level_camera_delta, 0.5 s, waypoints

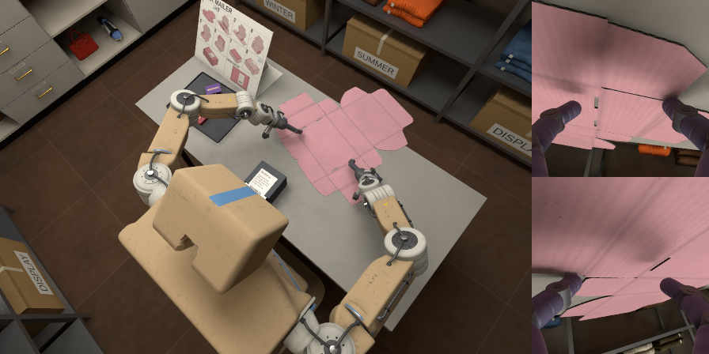R 278 1098 509, 13 71 69, -85 -27 45, 74, tips 0 -45 146, 0 46 147. L 11 1102 719, 52 80 28, -65 16 74, 77, tips 0 48 146, 0 -46 147. Base. Camera 1125, -8 91 40, 100 9 0

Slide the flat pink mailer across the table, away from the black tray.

R550506419482511497504t500496501i500500500 L551500416492500506497t500496501i500500500 B500500500
